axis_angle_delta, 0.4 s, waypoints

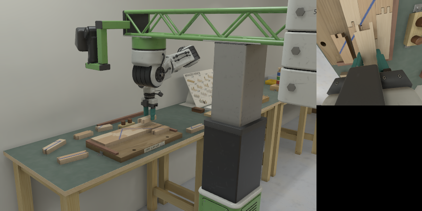R 713 -375 101, 0 0 -100, 100 8 0, 41. Base. Camera -613 916 677, 67 -69 -26, -72 -70 1

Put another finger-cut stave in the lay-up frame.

position: -7.9 9.2 -0.3; rotation: 0.09 -0.07 -0.99 2.4; gripper: 3.1
base: 0.0 0.0 0.0
